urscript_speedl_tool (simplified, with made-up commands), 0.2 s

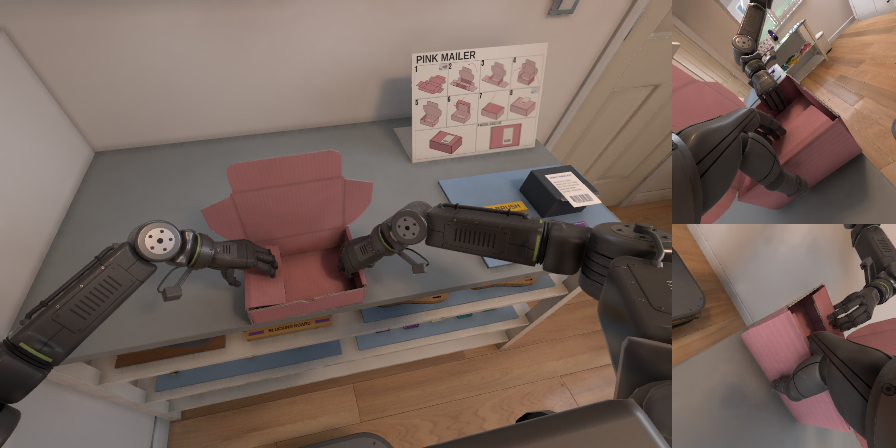R 41 605 364, -8 96 28, -94 2 -35, 4, tips 13 30 104, 20 47 105, 4 46 104, -10 44 102, -22 44 91. L -168 559 317, 18 98 7, -96 19 -23, 64, tips 12 -2 104, 17 -77 105, 3 -80 105, -10 -77 102, -24 -78 91. Base. Head -11 50. Camera 623, 0 77 64, 100 0 0

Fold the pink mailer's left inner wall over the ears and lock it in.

right: speedl(in_tool([0.000, -0.002, 0.000, 0.00, 0.00, 0.00]), a=5)
right: rq_move(255)
right: set_thumb([0.000, 0.000, 0.000])
right: set_index([0.000, 0.000, 0.000])
right: set_middle([0.000, 0.000, 0.000])
right: set_ring([0.000, 0.000, 0.000])
right: set_little([0.000, 0.000, 0.000])
left: speedl(in_tool([0.000, 0.023, 0.053, -0.42, -0.28, 0.21]), a=5)
left: rq_move(155)
left: set_thumb([0.001, -0.111, -0.019])
left: set_index([0.002, 0.053, -0.004])
left: set_middle([-0.003, 0.031, -0.006])
left: set_ring([0.000, 0.017, 0.000])
left: set_little([0.000, 0.017, 0.006])
set_base([0.000, 0.000, 0.00])
set_head([0.00, 0.00])
